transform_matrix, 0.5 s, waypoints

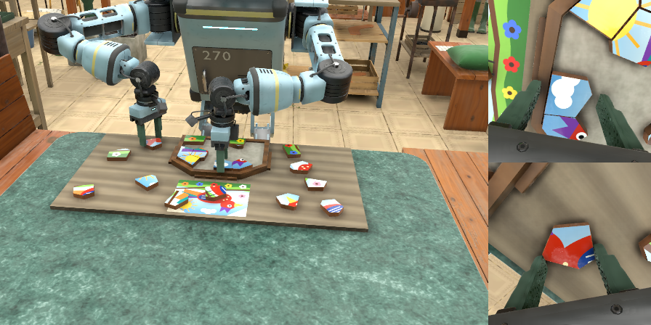R 345 -229 34, 0 0 -100, 86 -51 0, 56. L 479 17 45, -1 0 -100, -100 0 1, 67. Base. Camera 1633 176 716, -86 -7 -50, -10 100 2
right matrix: 0.507 0.862 0.001 0.345 0.862 -0.507 0.003 -0.229 0.003 -0.001 -1.000 0.034; gripper: 0.056
left matrix: 0.004 -1.000 -0.006 0.479 -1.000 -0.004 0.000 0.017 0.000 0.006 -1.000 0.045; gripper: 0.067
base: 0.000 0.000 0.000

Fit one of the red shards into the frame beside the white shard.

right matrix: 0.507 0.862 0.001 0.345 0.862 -0.507 0.003 -0.228 0.003 -0.001 -1.000 0.051; gripper: 0.046
left matrix: 0.004 -1.000 -0.007 0.480 -1.000 -0.004 -0.001 0.017 0.001 0.007 -1.000 0.056
